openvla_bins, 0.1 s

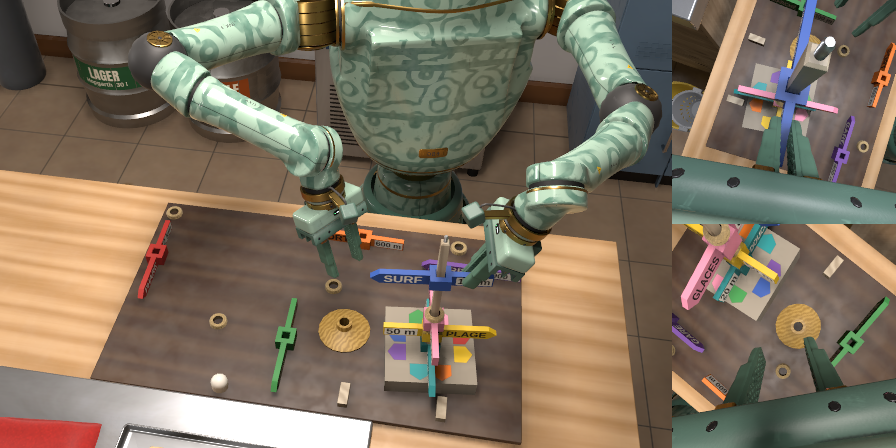R 13 61 1226, 24 82 52, -74 50 -45, 44. L 204 78 1116, -41 60 69, 5 -74 67, 9. Base. Camera 1890, -1 -68 -74

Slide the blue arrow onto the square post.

128 128 128 128 128 128 101 128 137 138 128 128 128 0 128 128 128
